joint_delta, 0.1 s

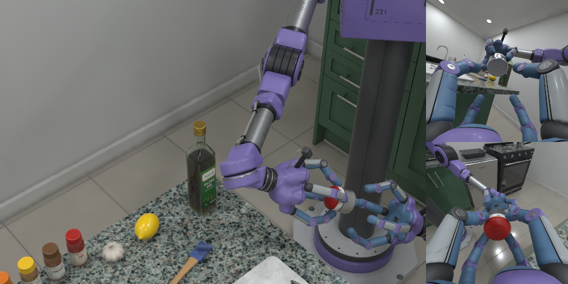R joints 65 12 24 125 -147 90, 713 -186 119, -23 86 -46, 78 -12 -61, 54, tips 0 -37 178, 38 1 178, -1 38 178, -36 0 178. L joints 37 -10 28 144 -98 61, 687 -105 52, 22 -87 43, -53 27 81, 100, tips 0 59 178, 60 0 179, 0 -60 179, -59 0 179. Camera 1925 -311 1360, -74 -11 -66, -13 99 -2

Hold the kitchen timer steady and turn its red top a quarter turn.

R547498522471449558485t501523489i467499483m501466482r532498483 L502503494506493500501t500500500i500500500m500500500r500500500
